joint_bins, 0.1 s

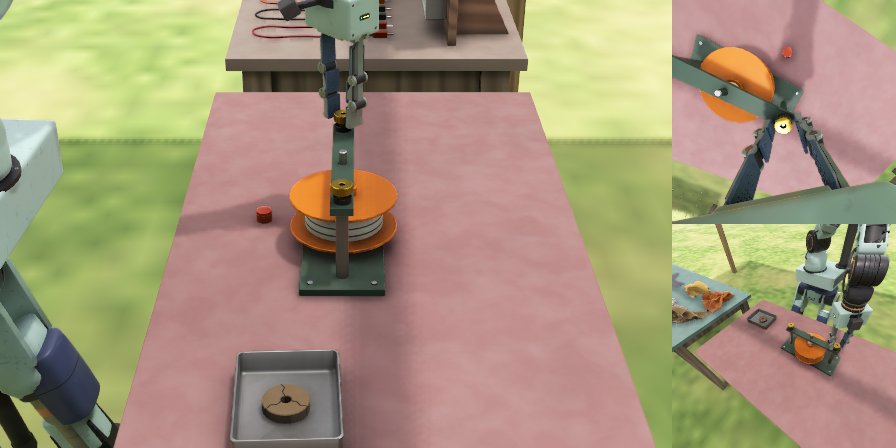R joints -59 43 -29 86 24 56 158, 460 365 162, 1 1 -100, -72 70 0, 37. Torso joints 395. Base. Camera 570 -1074 805, -7 86 -50, 100 8 -1

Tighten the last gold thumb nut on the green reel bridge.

134 126 137 128 121 127 94 68 128 128 128 128
